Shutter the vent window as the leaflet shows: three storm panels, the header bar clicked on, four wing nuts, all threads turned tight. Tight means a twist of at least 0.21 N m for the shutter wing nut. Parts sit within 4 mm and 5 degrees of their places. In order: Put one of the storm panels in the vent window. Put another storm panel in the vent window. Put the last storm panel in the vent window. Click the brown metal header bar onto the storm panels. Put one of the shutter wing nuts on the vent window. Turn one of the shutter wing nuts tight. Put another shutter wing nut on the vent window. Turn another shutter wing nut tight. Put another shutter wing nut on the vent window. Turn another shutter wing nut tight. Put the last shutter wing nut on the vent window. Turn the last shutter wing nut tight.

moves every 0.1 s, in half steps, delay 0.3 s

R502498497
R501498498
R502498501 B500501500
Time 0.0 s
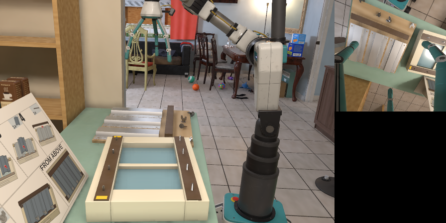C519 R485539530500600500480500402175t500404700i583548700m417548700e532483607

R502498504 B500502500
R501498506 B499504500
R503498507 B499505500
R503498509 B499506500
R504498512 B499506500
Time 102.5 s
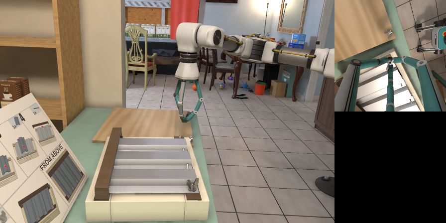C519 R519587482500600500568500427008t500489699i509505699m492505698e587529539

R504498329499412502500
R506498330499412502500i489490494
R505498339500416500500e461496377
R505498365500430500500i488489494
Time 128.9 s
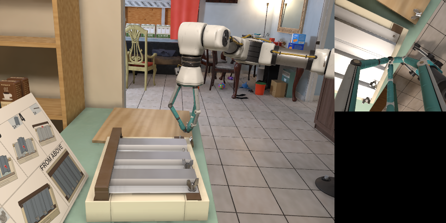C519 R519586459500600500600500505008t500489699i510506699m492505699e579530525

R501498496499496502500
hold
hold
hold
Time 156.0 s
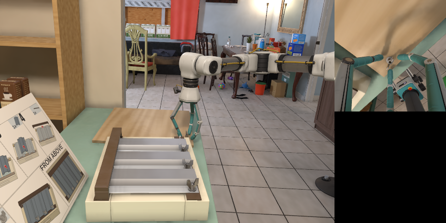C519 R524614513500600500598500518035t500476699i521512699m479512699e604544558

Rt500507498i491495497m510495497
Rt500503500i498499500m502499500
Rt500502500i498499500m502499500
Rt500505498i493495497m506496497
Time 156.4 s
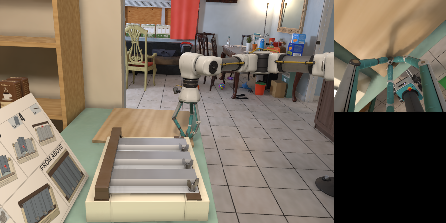C519 R524614513500600500598500519013t500486699i511507699m489506698e604544558

Rt500509496i488492495m511492495
Rm510493496
hold
Rt500505499i493495498m506497498
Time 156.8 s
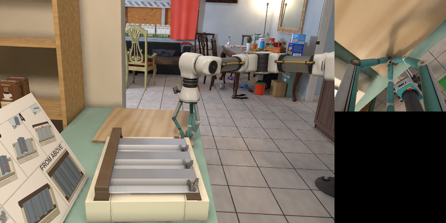C519 R524614513500600500598500519009t500488698i509506698m492505698e604544558

hold
hold
hold
R501488496
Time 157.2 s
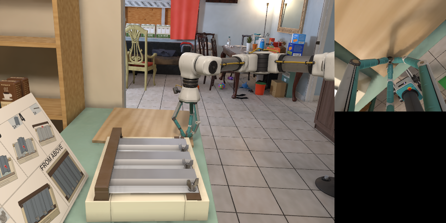C519 R524614513500600500598500519008t500488698i509506698m492505698e604544558

R501474491
R498446477
R494416462e478462483
R489388443502502501500e465448473
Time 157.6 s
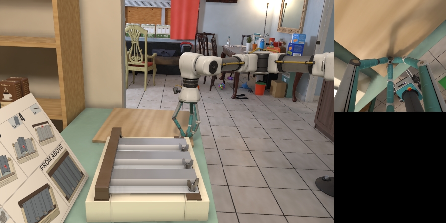C519 R524613513500600499598500519009t500488699i509506699m492505698e604543558

R486374426e454440458
R481382409e445446445
R479400393501502498500i493494497e442454436
R475434377e434468421
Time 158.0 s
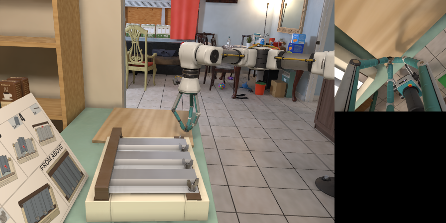C519 R522599506500600500598501519009t500488699i509506699m492505698e600537555

R473460370500502500500e435478417
R478480383
R484490411
R491496444
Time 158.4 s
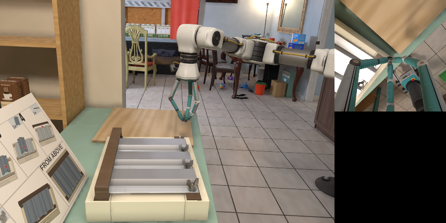C519 R518587490500600500598500518009t500488699i509505699m492505698e590531544

hold
hold
hold
hold
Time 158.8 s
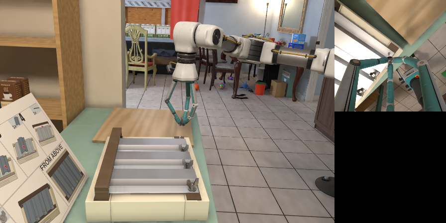C519 R516586479500600500598500517009t500488699i509505699m492505698e586530537

R501510498502504501500
R500524500504506501500i493494496m505498498
R499540502504508501500
R499548502506508502500
R500546500
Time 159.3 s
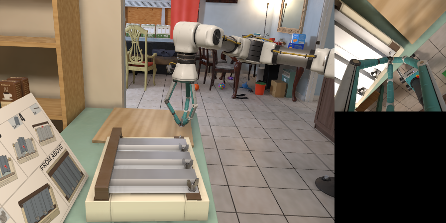C519 R516587478500600500599500517009t500488699i509505699m492505698e585530537

R501540498
R501534498
R501530498t500507498i493493497m506496498
R501526498
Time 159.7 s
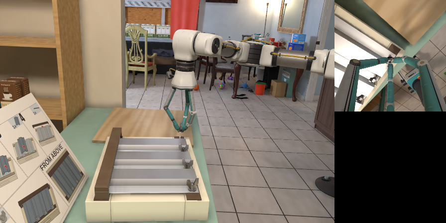C519 R515594479499600503599500513009t500488699i509505698m492505698e585534536

R501520498i492493497
R501512498m507496498
hold
Rt500508497i491492496m507496497
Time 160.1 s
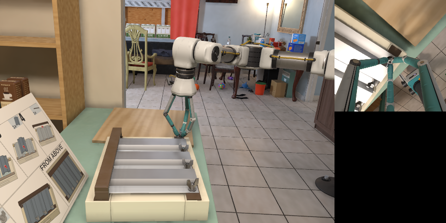C519 R515599479499600503599500513008t500488699i510505698m492505698e585536537

Rt500509497i489492496m508495497
Ri489491495m509495496
hold
Rt500507498i491493497m507496498
R501494498t500502499i497498499m502499499
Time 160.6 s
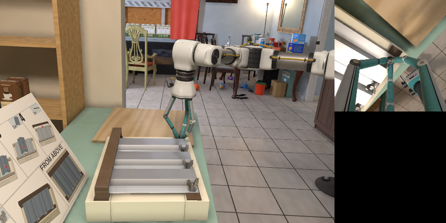C519 R515600479499600503599501513008t500488698i510505698m493505698e585537537

R501486498t500499500i501500500m499500500
R501474498t500499500i501501500m499501500
R504464498t500498500i502501500m499501500
R510462499498500506500t500498500i502501500m498501500e509482515
R519470500496498514500t500494500i505502500m493503500e524488537
R533484505494496524500t500489501i510506501m488506501
R545494508491496535500t500484501i514508501m484509501
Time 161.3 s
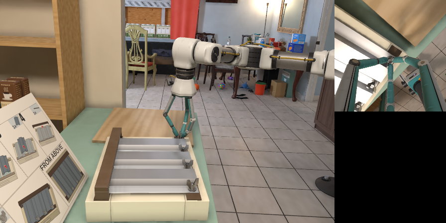C519 R515597479499600503599501513012t500486699i511507699m491506698e585535537

R554500509490496541500t500486501i513508501m486508501
R558504507490494544500t500492500i508505500
R556506506489494543500
R553510503491494539500
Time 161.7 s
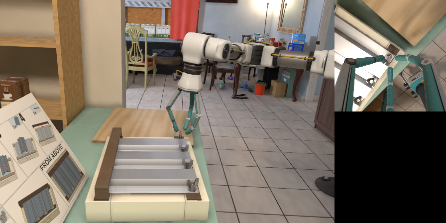C519 R519594480486599500598514514042t500471700i523513700m477514699e593536548

R539518502492496531500
R527524499494498520500
R516526498
R508524498
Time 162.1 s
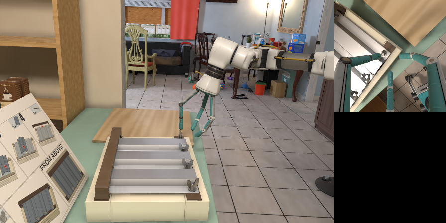C519 R525595481464593495592536515054t500466699i529517699m471517699e605541559

R504516498
hold
hold
hold
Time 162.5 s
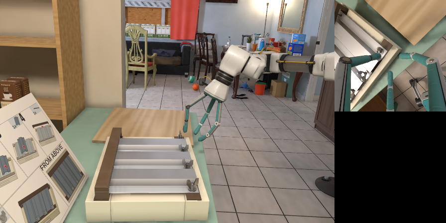C519 R527599481459591492589542515054t500466699i529517699m471517699e608544561

hold
R504498491
R504498483
R498498475
R488498471
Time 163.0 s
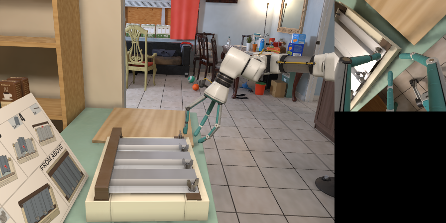C519 R527600481459591492589542515054t500466699i529517699m471517699e608545561

R476498475
R468498484
R466498497
R466498509
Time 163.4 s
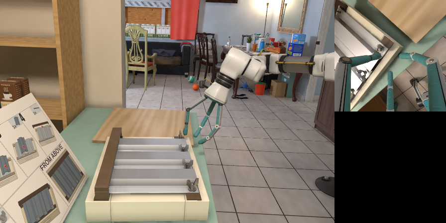C519 R526600478459591492590542515054t500466699i529517699m471517699e605545559

R471498522t500496501
R480498530
R493498536502500501500t500495501
R506498538
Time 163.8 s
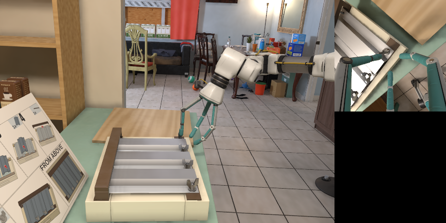C519 R522600478459591492590542515052t500469699i529517699m471517699e603545557

R520498535t500497500
R531498525
R538498511t500502499
R540498497t500504499
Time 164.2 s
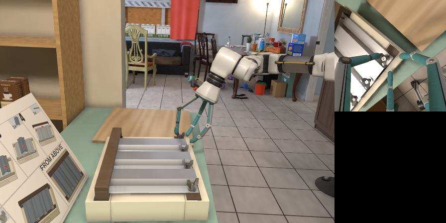C519 R520600482459591493589542516057t500463700i529517699m471517699e606545560

R537498484t500506499
R531498470t500507499
R518498462t500508499
R505498456t500506500
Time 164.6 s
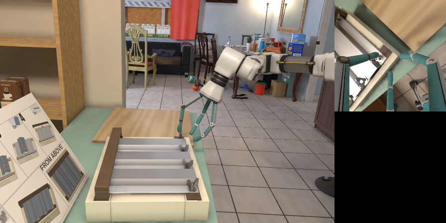C519 R525600484458591493589542515058t500460700i529517699m471517699e610545562

R488498459t500503500
R477498466
R467498481t500498500
R464498493t500495501e486494488
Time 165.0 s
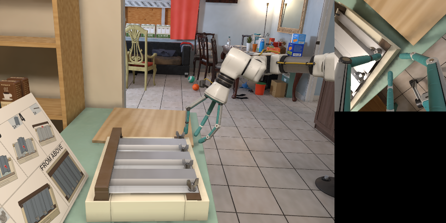C519 R527600480458591493589542515053t500469699i529517699m471517699e606546560

R464498508t500494501
R470498521t500493501
R480498530t500493501
R490498537t500493501
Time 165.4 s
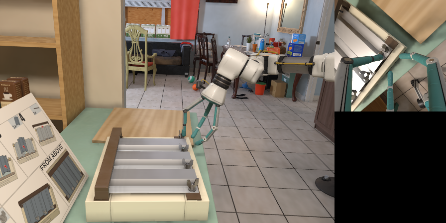C519 R523600477459591493589542515051t500472699i529517699m471517699e603545557

R504496538t500494501
R516498537t500496501
R530498527
R538498515t500502500
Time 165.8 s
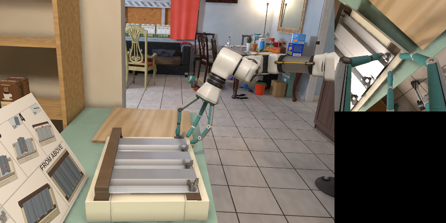C519 R520600480459591493589542516056t500464700i529517699m471517699e605545559

R540498500t500504499
R538498486500500500500t500506499
R532498473t500507499
R521498464t500508499
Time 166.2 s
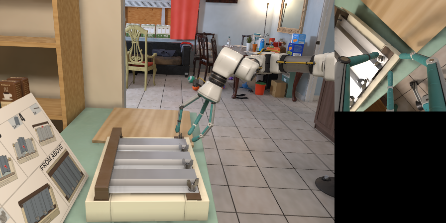C519 R523600485458591493589542515059t500460701i529517699m471517699e609545562

R508500458t500507499
R494500458t500505499
R481500464
R470498476
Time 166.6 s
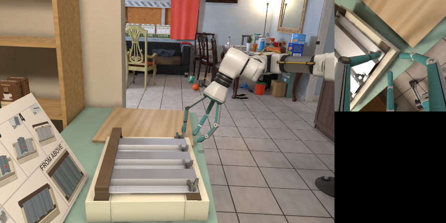C519 R527600482458591493589542515054t500466700i529517699m471517699e608545561

R463498490t500496501
R463498505t500495501
R469498518t500493501
R477498528t500493501
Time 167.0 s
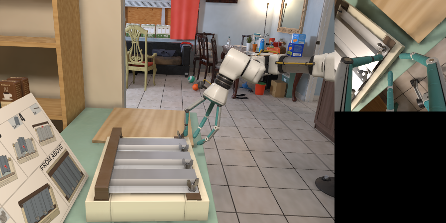C519 R525600477458591493589542515050t500472698i529517699m471517699e604545558

R490498534t500493501
R501498539t500494501
R515498536t500495501
R528498530
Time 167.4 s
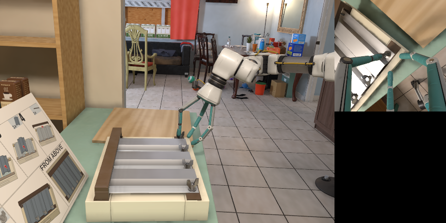C519 R520601479459591492589542516053t500469699i529517699m471517699e604545558

R537498517t500501500
R540498505t500504499
R538498489t500506499
R534498477t500507499
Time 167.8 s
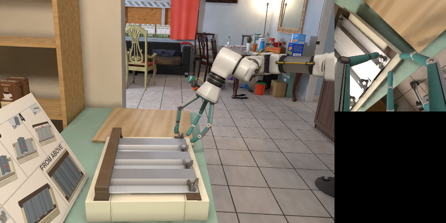C519 R522601484458591492589542516059t500460701i529517699m471517699e608545562

R525498466t500508499
R513498458t500508499
R497498457
R484498463
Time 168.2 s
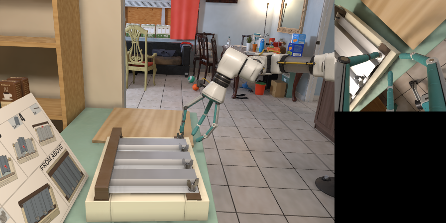C519 R527601483458591493589542515057t500463700i529517699m471517699e609546562

R471498474t500499500e475494479
R464498486
R463498502t500494501
R466498516t500493501
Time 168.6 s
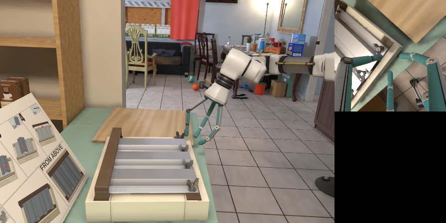C519 R526601478458591493589542515050t500472698i529517699m471517699e605546559

R475498527t500492501
R485498533t500493501
R499498538t500494501
R513498539t500495501
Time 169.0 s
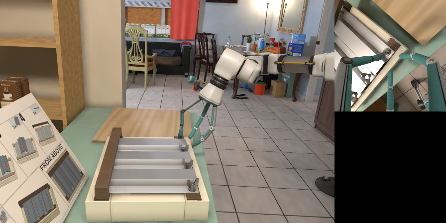C519 R521601478459591493589542516052t500469699i529517699m471517699e604545557

R527500532
R535500520t500501500
R540500505t500504500
R540498490t500506499
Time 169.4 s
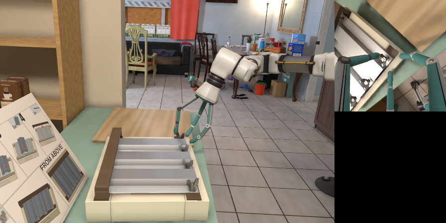C519 R520601483458591492589542516058t500461700i529517699m471517699e607545561

R536498478t500507499
R528498468t500509499
R513498461t500508499
R500498457t500506499
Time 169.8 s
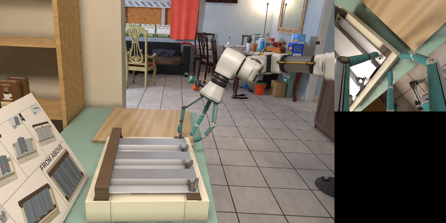C519 R525601484458590493589543515059t500460700i529517699m471517699e610545563

R486498462
R476498470t500499500
R472498484
R469498492t500494501
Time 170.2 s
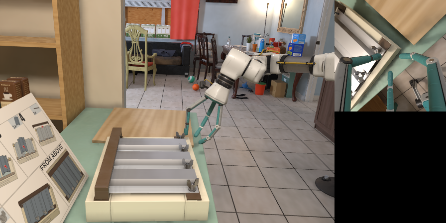C519 R527601479458591493589542515052t500470699i529517699m471517699e606545560

R470498502t500492501
R476498508t500492501
R481498511t500492501
R485498512t500492502
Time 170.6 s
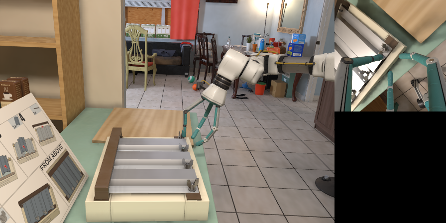C519 R524601476458591493589542516051t500471699i529517699m471517699e603546557

Rt500491502
Rt500490502
Rt500488502
Rt500487502
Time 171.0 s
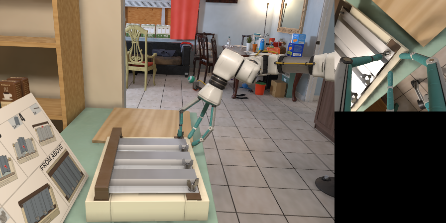C519 R521601477459591492589542516051t500471699i529517699m471517699e603545557

hold
Rt500486502
R491498506500504500500t500485502
R492498509500512500500t500484502
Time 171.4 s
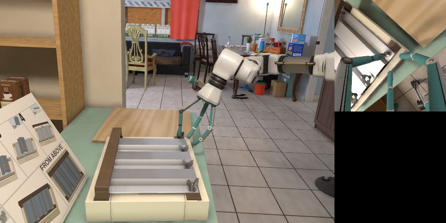C519 R521601478458591492589542517052t500470699i529517699m471517699e604546557

R490498512500520500500t500484502
R489498517500526500500t500483502
R490496520500528500500
R491496521500524500500t500483502
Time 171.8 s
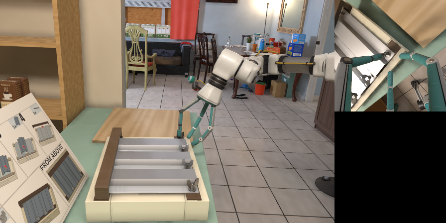C519 R521601478458591493589542515052t500469699i529517699m471517699e603546557

Rt500483502
Rt500482501
hold
Rt500482501
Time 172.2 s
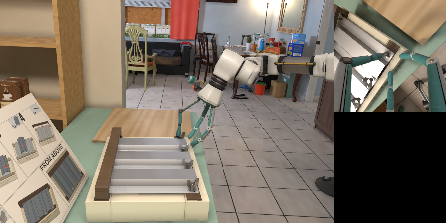C519 R521601478458591497590542506053t500468699i529517699m471517699e602546556

hold
hold
R492496519t500482502
R494494513
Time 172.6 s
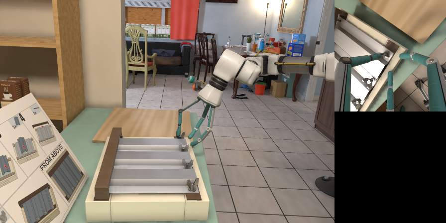C519 R521601478458591497591542506054t500467699i529517699m471517699e602546556

R501492503
R504486493
R509468489
R515446488t500485500i503502500m497502500
R525422490t500486498i508504500m492504500
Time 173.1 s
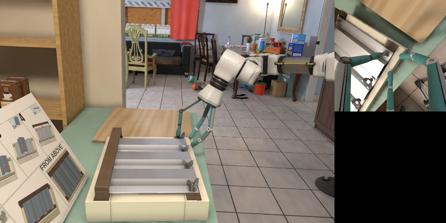C519 R522601477458591498591542504058t500461701i529517699m471517699e602546556

R537406491t500500498i511506500m489506500
R544392495t500507499e507438512
R552384498t500509500
R555382500m499501500
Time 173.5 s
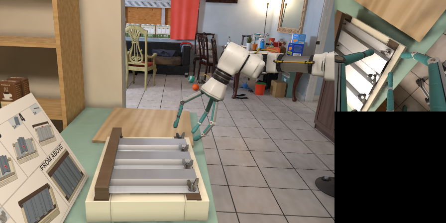C519 R524592477457590498590543502080t500444699i536521699m464521700e601542555

R552386501t500502500
R545406501
R533428500
R520456499
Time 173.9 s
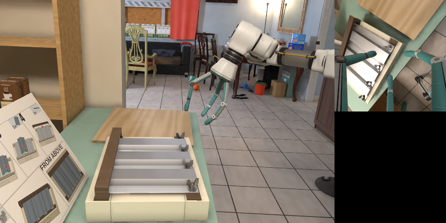C519 R532574477457590498590543502080t500453699i540523699m460523699e602531557

R511476498
hold
hold
R502496497
